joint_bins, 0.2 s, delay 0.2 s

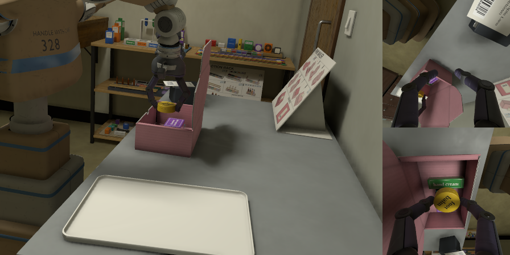R joints 115 0 -109 75 -67 28 -7, 439 -38 895, 1 16 -99, -100 6 0, 46, tips 0 -31 146, 0 32 146. L joints 133 54 -115 121 -64 21 26, 384 258 950, 17 -31 -94, 72 69 -9, 33, tips 0 25 146, 0 -25 147. Torso joints 406. Base. Camera 641 -1088 1212, -11 94 -33, 98 15 10

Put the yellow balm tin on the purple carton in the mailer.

127 124 126 121 129 131 126 64 128 128 128 128 128 128 128 127 128 128 128 128 129 68 128 128 128 128 128 128 128 128 128 128
